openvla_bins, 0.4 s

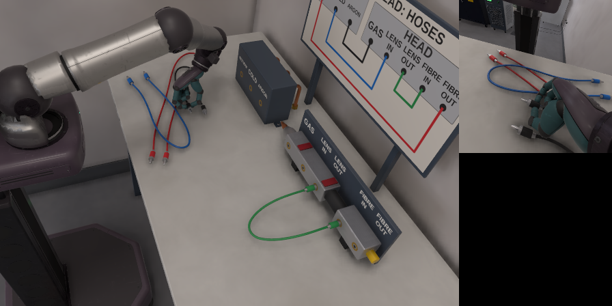R -133 -145 1281, 9 90 43, -97 18 -18, 3, tips 17 34 106, 18 59 108, 7 45 63, -10 43 56, -22 42 51. Base. Camera 874, 9 -67 -74

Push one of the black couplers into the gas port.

147 127 86 94 128 119 0 128 129 128 128 128 128 128 128 128 128 128 128 128 128 128 128 128 128
